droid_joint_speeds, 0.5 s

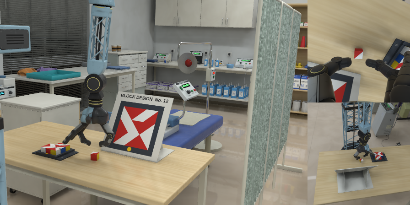R joints 26 70 4 113 -124 4 7, 528 -185 66, 0 1 -100, -4 100 1, 36, tips 0 -31 158, 30 124 157, 0 28 160, -30 125 157. Torso joints 770. Camera -815 -767 559, 95 23 -20, 24 -97 3

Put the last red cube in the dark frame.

[0.03, 0.12, 0.03, -0.09, -0.10, 0.05, 0.07, 0.81, 0.000, 0.004, 0.000, 0.000, 0.002, 0.000, 0.000, -0.008, 0.000, 0.000, -0.001, 0.003, 0.001]
